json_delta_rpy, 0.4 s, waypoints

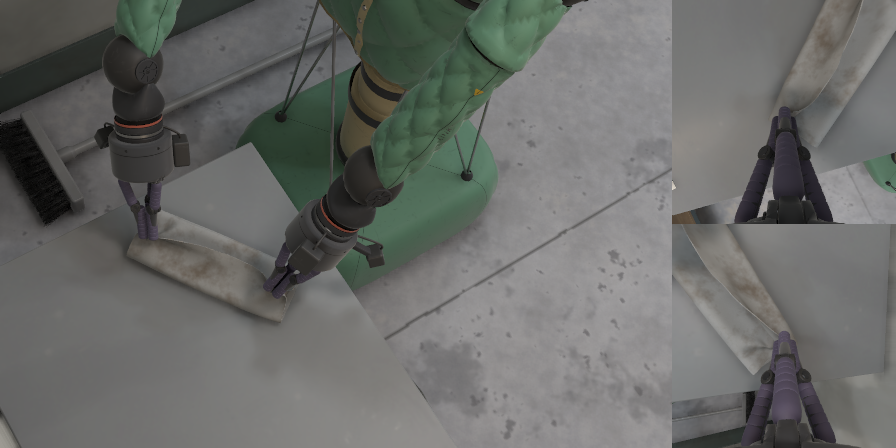R 664 230 898, 24 55 -80, 70 47 53, 3. L 554 388 894, 52 0 -86, -4 -100 -3, 5. Camera 919 802 2252, -32 -30 -90, -83 54 12

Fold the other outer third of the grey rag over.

{"right": {"position": {"x": -26.3, "y": -18.0, "z": -24.8}, "rotation": {"roll": -4.7, "pitch": -3.8, "yaw": 19.0}, "grip": 0.00}, "left": {"position": {"x": -25.6, "y": -18.8, "z": -21.6}, "rotation": {"roll": 4.9, "pitch": -1.8, "yaw": -16.0}, "grip": 0.00}}
